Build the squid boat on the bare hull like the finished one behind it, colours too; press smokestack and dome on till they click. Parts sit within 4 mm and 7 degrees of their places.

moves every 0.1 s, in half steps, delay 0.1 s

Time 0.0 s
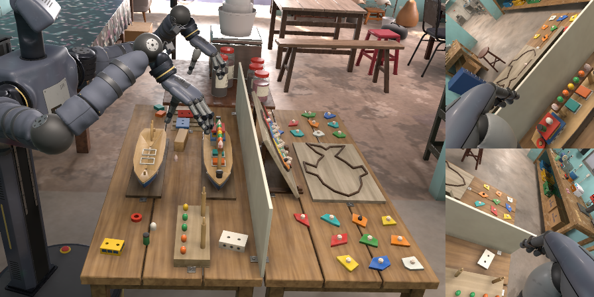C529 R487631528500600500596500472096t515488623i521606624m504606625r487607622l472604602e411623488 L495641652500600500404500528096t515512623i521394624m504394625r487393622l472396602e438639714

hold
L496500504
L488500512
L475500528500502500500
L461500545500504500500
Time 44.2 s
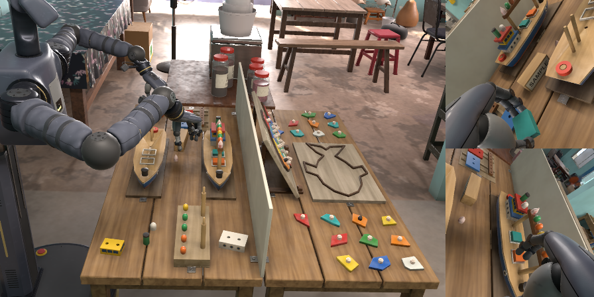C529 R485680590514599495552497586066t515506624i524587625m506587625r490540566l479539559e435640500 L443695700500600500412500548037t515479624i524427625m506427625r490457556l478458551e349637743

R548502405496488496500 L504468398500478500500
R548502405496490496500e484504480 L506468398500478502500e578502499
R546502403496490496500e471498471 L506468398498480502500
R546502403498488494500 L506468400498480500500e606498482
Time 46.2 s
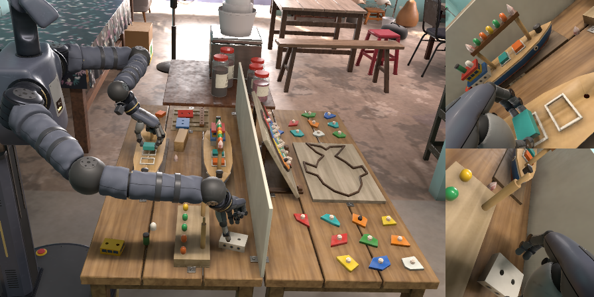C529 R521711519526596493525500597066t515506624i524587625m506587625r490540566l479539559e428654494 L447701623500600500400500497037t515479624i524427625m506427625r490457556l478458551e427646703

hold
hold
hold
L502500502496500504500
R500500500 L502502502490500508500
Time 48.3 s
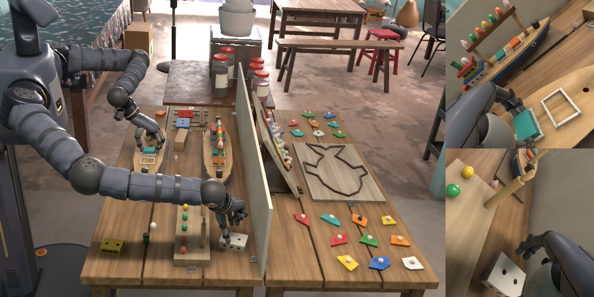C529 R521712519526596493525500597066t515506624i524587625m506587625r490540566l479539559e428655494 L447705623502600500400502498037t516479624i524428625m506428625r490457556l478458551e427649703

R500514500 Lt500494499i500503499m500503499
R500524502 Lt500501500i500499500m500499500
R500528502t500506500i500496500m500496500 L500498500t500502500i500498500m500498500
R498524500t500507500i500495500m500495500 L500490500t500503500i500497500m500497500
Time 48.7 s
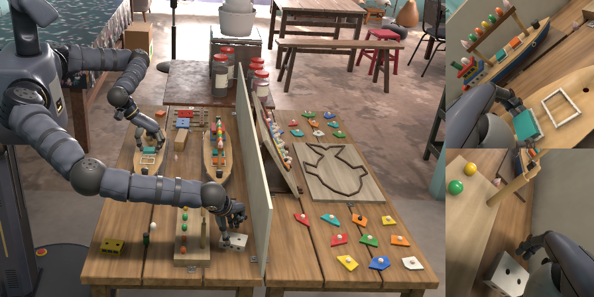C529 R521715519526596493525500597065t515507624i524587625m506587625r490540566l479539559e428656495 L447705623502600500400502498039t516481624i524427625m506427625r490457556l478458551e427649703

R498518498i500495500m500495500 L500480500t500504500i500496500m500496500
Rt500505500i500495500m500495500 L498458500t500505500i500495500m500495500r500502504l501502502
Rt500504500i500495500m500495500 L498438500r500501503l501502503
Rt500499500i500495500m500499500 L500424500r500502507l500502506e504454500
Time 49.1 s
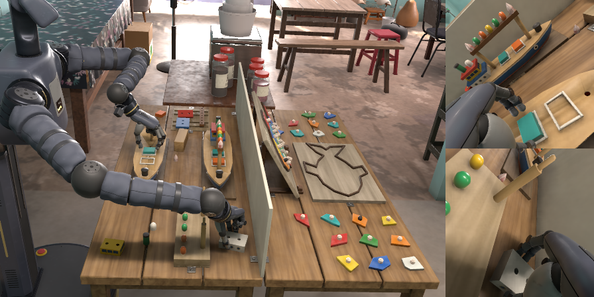C529 R521720519526596493525500597053t515513624i524581625m506581625r490540566l479539559e428658496 L447700623502600500400502498048t516485624i524422625m506422625r490457557l478459552e427647703

R500500500t500508500i499497500m500497500r500500499 L500416502t499500500r500500504l500501505e504444500
Rt501518498i499494499m500494498r500500497l500500498 L502414508r500500504
R500498500t502525496i499491499m500490498l501500497 L506422520t500503500i500496500m500496500r500500502l501500502
R500488500i499490498m500489497r500500497 L513452550t500512500i500488500m500488500r500500502
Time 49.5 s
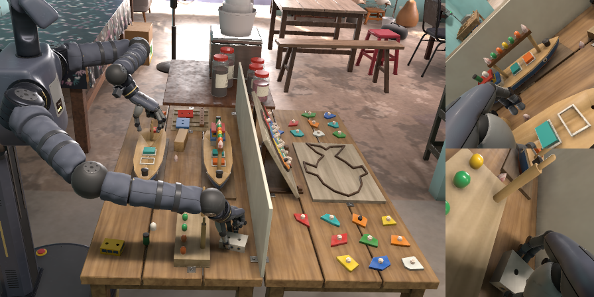C529 R521720519526596493525500597049t515515624i524579625m506580625r490540564l479539558e428658496 L448680624502600500400502498052t515486624i524420625m506420625r490459563l478461558e426634706

R500476502t502523495i499487498m500487497r500500497l501501497 L522486580t500512500i500488500m500488500l500500501
R500452502 L526514594r500501501l500500501
R498432502r500500497l500500498e492466484 L526532596r500501501e425518579
R498420500r500501497l500500498e492460484 L524540594500498500500
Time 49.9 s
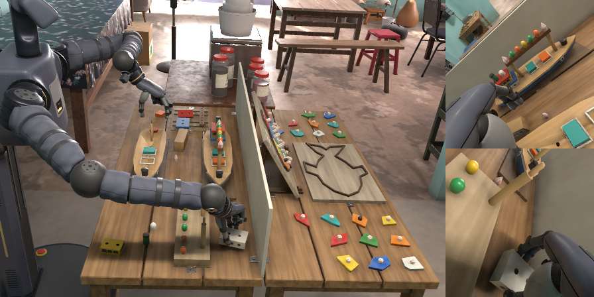C529 R521714519526596493525500597049t516516624i524579625m507579625r490540561l479540555e428656494 L452677639502600500400502498075t515498624i524408625m506408625r490459565l479461559e416635719

R500414500e494460488 L526538592
R500412502r500501497l500501498 L526540592
R496412506500500500500 L526540594
R488416520500502500500 L526538596500500500500
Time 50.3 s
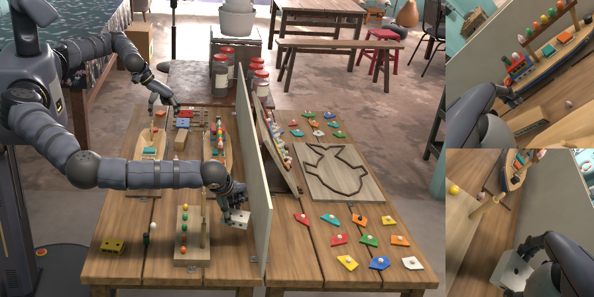C529 R521693519527596493525500597049t516516624i524579625m507579625r490541558l478540552e427646491 L458687662501600500400501497077t515499624i524408625m506407625r490460566l479461560e393640735

R479426538500506500500m499488497r500501499l500501499 L526538594
R467446559500516500500 L526540592
R457468579500526500500 L526538594
R452486591500528500500e476484478 L524538594500498500500
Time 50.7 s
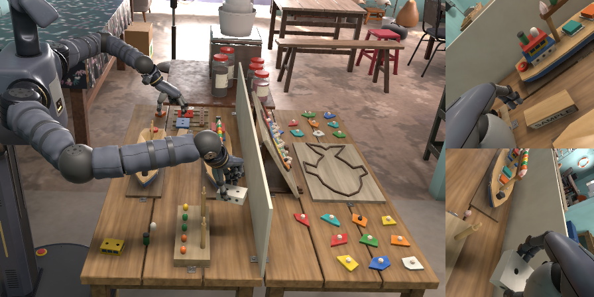C529 R516680527526596491531500595049t516516624i524579625m506579625r490542557l478541551e424642488 L463695680501600500400501497077t515499624i524408625m506407625r490460566l479461560e383642739

R450496595502528500500e484484486 L524540594
R448500597502526500500 L526538594500500500500
R448500597502526500500 L526538590
R450500597502526502500 L521540572500500500500
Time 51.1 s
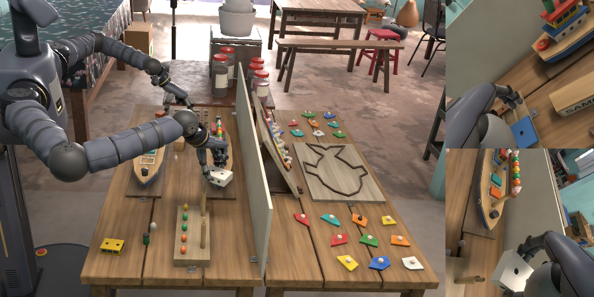C529 R505678547524596486550500587049t516516624i524579625m506579625r490542556l478541551e420639485 L468703701500600500400500497077t515499624i524408625m506407625r490460566l479461560e375643741

R450500595502526502500 L515540552e502498500
R450500595500526500500 L509534528e508500498
R450498593500526500500 L502522508
R448500595502526502500 L498512498
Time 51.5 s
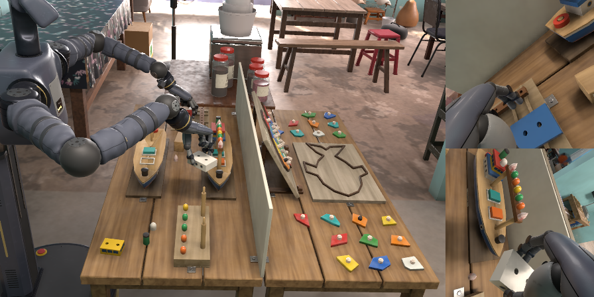C529 R494678568521596481566500575049t516516624i524579625m506579625r490542556l478541551e427638490 L472712713500600500400500497077t515499624i524408625m506407625r490460566l479461560e375643741

R448500595502526502500e557492569
R450500595500526500500e560490583 L500500500
R450498595500528500500e558490595
R450500595500528500500e554490605
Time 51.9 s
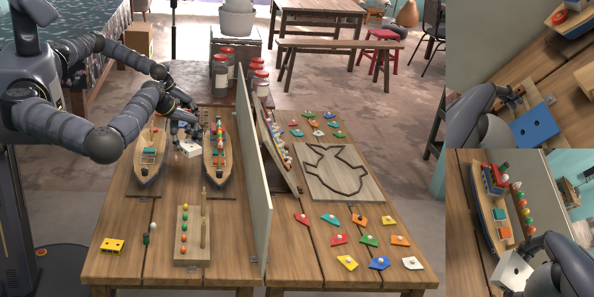C529 R482678589517596478579500561049t516516624i524579625m506579625r490542556l478541551e439637505 L472713713500600500400500497077t515499624i524408625m506407625r490460566l479461560e375643741

R450500595500526500500
R450498595500526500500
R450498593500526500500t500523495r500501499
R448500593500526500500e516476628
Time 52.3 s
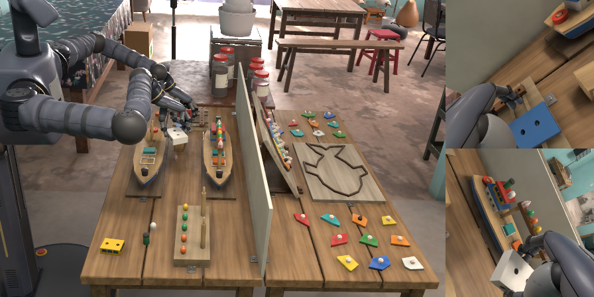C529 R471678610512596475590500543049t516516624i524579625m506579625r490542556l478541551e449635530 L472713713500600500400500497077t515499624i524408625m506407625r490460566l479461560e375644741

R448500595500526500500e504448626
R448498595500524500500e490436626
R450498593500524500500e478448626
R450500591500526500500e472480621
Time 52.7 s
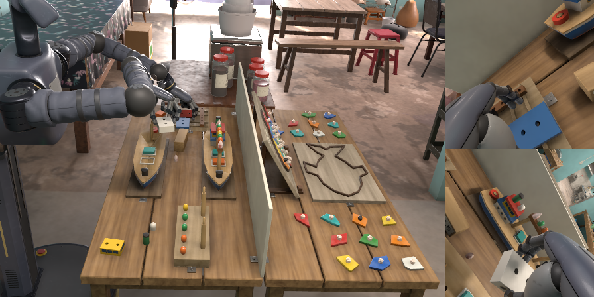C529 R458678633507596473597500523048t514515624i524579625m506579625r490543556l478541551e449624565 L472713713500600500400500497077t515499624i524408625m506407625r490460566l479461560e375644741

R452502589502526500500e466504617
R459510575502520500500t502524495e468512593
R469516557502514500500e471514571
R485520528500508500500
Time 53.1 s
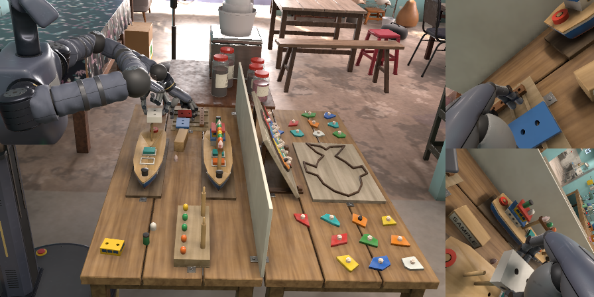C529 R449679649502596472600500507048t515516624i524579625m506579625r490543556l478541551e443625583 L472713713500600500400500497077t515499624i524408625m506407625r490460566l479461560e375644741

R496522508
R500514500
hold
hold
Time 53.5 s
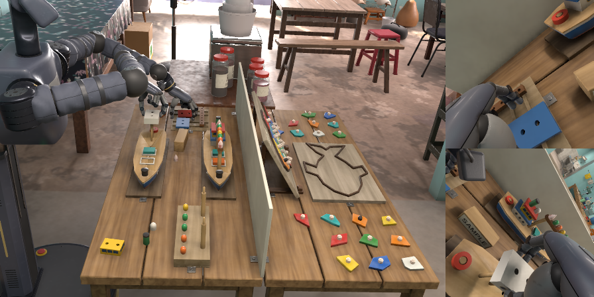C529 R447683653501596472600500503048t515516624i524579625m506579625r490543556l478541551e441628588 L472713713500600500400500497077t515499624i524408625m506407625r490460566l479461560e375644741

hold
hold
R500504498500502500500
R500508498500504500500
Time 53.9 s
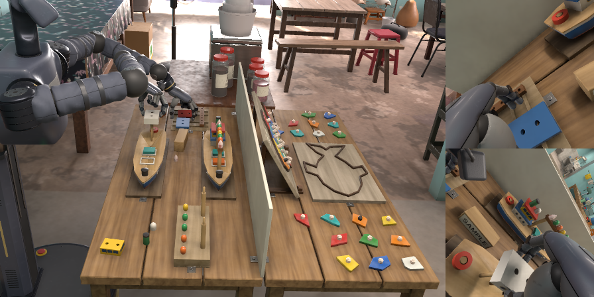C529 R446683653501596472600500503048t515516624i524579625m506579625r490543556l478541551e441628588 L472713713500600500400500497077t515499624i524408625m506407625r490460566l479461560e375644741

R498508498
R498508498
R500510498
R500512500t503524495
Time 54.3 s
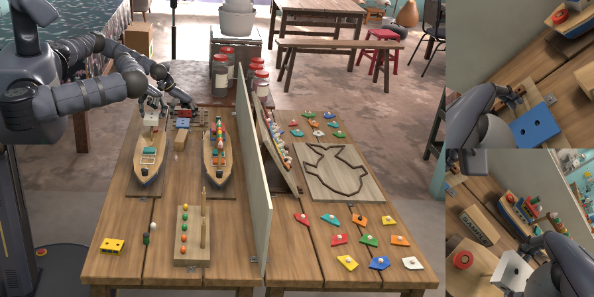C529 R446685653501596472600500501048t515516624i524579625m506579625r490543556l478541551e441629588 L472713713500600500400500497077t515499624i524408625m506407625r490460566l479461560e375644741

R500510500
R500508500
hold
hold
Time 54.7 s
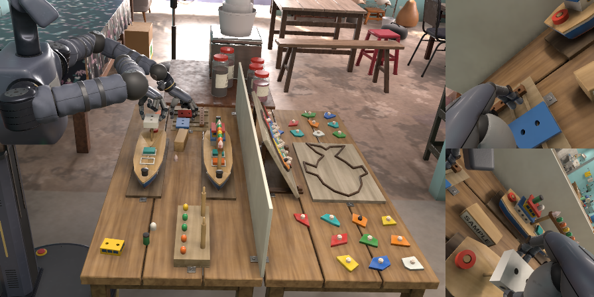C529 R446688653501596472600500501048t516515624i524579625m506579625r490543556l478541551e441630589 L472713713500600500400500497077t515499624i524408625m506407625r490460566l479461560e375644741

hold
R500508498
R500518500
R500528500
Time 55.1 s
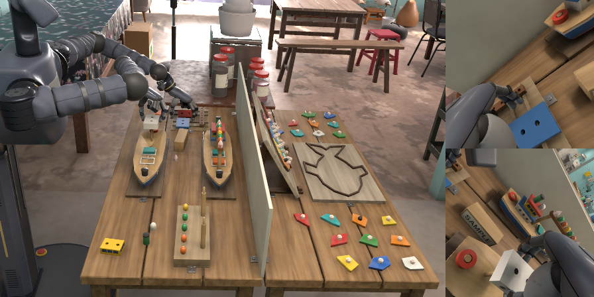C529 R446689653501596472600500501048t516515624i524579625m506579625r490543556l478541551e441631589 L472713713500600500400500497077t515499624i524408625m506407625r490460566l479461560e375644741

R500536500e502530498
R498540498e502546498 Le500500500
R500540498e500552500
R500538500e498548500
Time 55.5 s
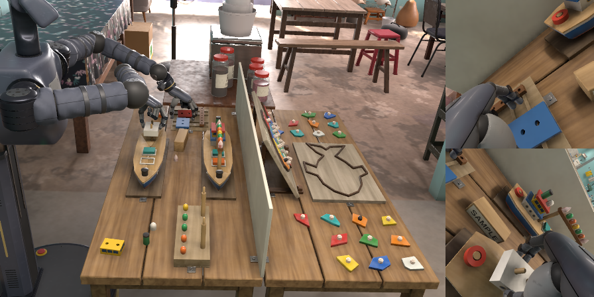C529 R446697653501596472600500501048t516515624i524579625m506579625r490543556l478541551e441637589 L472713713500600500400500497077t515499624i524408625m506407625r490460566l479461560e375644741

R500534500e498538498
R498524500e498526498
R500516500e498518500
Re500512496
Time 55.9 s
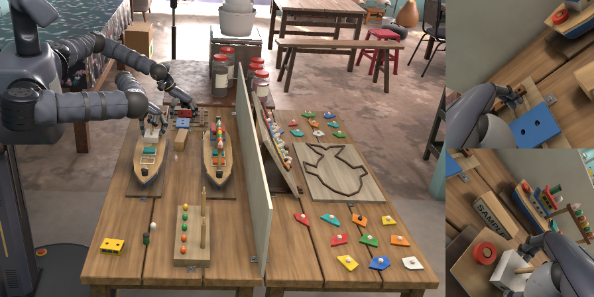C529 R446704653501596472600500501048t516515624i524579625m506579625r490543556l478541551e441646588 L472713713500600500400500497077t515499624i524408625m506407625r490460566l479461560e375644741

R498504498
hold
hold
R498502500t500512498i499494499m500494499 L502506500t500498500i500501500m500501500
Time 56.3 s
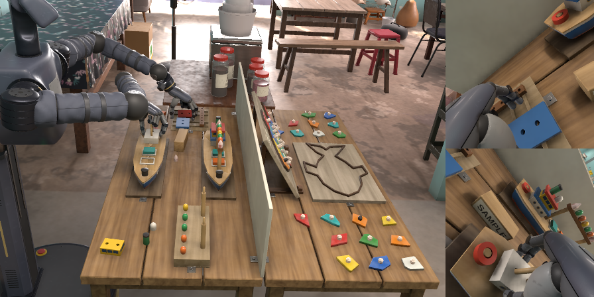C529 R446704653501596472600499501048t516515624i524579625m506579625r490543556l478542551e441647588 L472713713500600500400500497077t515499624i524408625m506407625r490460566l479461560e375644741

Rt500501500i500499500m500499500 L502512500t500490501i499505501m500505500r500500499l500500499
Rt500499500i500502500m500501500 L502520500t500497500i500501500m500501500r500500501l501500500
R498500498t500498500i500503500m500503500 L502524500t500491500i500505500m500504500r500500499l500500498
R498492498t500497500i500504500m500504500 L500522498t500501500i500501500m500503500r500500501l500500501
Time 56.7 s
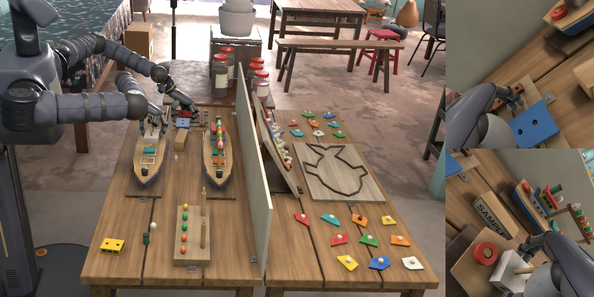C529 R446704653501596472600499501052t516513624i524581625m506580625r490543556l478542551e440647589 L472717713500600500400500497068t515493625i524410626m506410625r490460566l479461559e376644741

R500480500t500493500i500506500m500506500r500499502l500499502 L500516500t500497500i500504500m500505500l500500501
R500458500t500495500i500504500m500504500r500497503l501497503 L500506500t500498500i500504500m500505500
R500436498r500498506l501498505 Lt500498500m500505500
R500422496r500499504l500499503e506442496 Lt500498500i500504500m500505500
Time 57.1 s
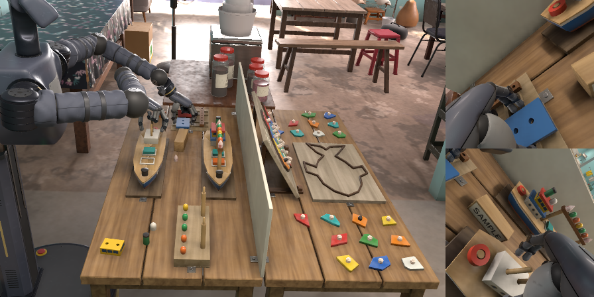C529 R446697653501596472600500501063t515508624i524586625m506586625r490541558l478539553e441645588 L472719713501600500400501497061t515490625i524413626m506416625r490460566l479461560e377645741

R500422488t500497500i500503500m500503500l500500502e506416490 Lt500497500i500504500m500505500
R495450454502502500500t500494500i500506500m500506500r500500502l500500502e517428460 Li500504500m500502500
R492486416504502502500e529458427 Lt500502500i500505500m500499500
R494508396506504502500r500500502l501500502e532482409 L498494498
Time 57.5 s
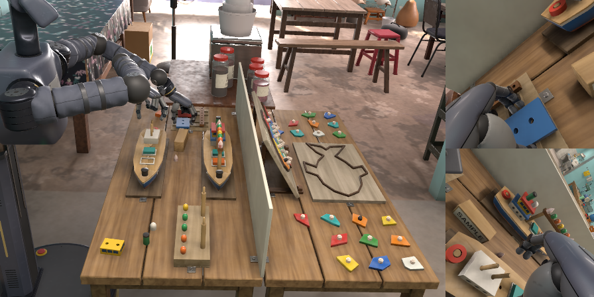C529 R445684646501596473600499501072t515504624i524590625m506590625r490540562l478539557e443631584 L472719713501600500400501497058t515489625i524415626m506419626r490460566l479461560e377645741

R494518392506504500500r500500502l501500502e528496405 L500482498i500505500
R492520394506502500500m500501500r500500502e522494402 L500458498i500505500
R490520394506502500500r500500502e516500400 L496440494t500502500i500505500m500501500
R490520392504504500500l500500501e510506400 L487434472i500505500
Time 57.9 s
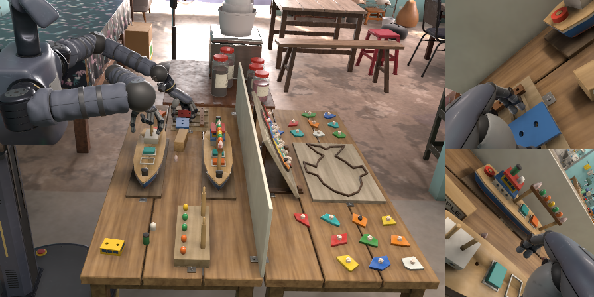C529 R444688623501598479600499499075t515502624i524592625m506592625r490540565l479539559e449628563 L472713713500600500400500497057t515491625i524421626m506418626r490460566l479461560e376644741

R492520392504504502500e502508398 L479438446i500505500
R492520394504504502500 L473446429i500506500
R494518396504504500500 L466454421t500501500i500506500
R502518404504504500500 L464458415i500506500
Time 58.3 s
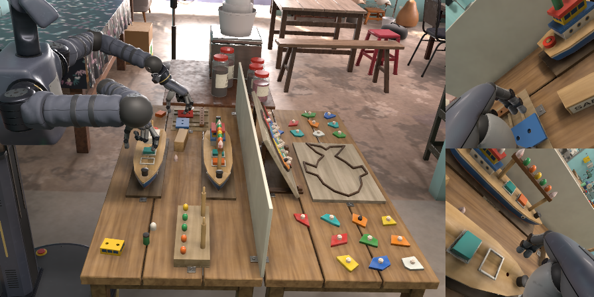C529 R442692597500599483600499495076t515501624i524592625m506592625r490540566l479539560e449630534 L466699698501600500400501497054t515493625i524429626m506419626r490460566l479461560e374641742

R512520412506502500500e468506389 L464458415500500502500i500506500
R530520419506502500500e458504391 L466458415t500501500i500506500
R545518423504504500500e452500393 L466460413i500506500
R541514431504502500500 L464460415t500501500i500506500
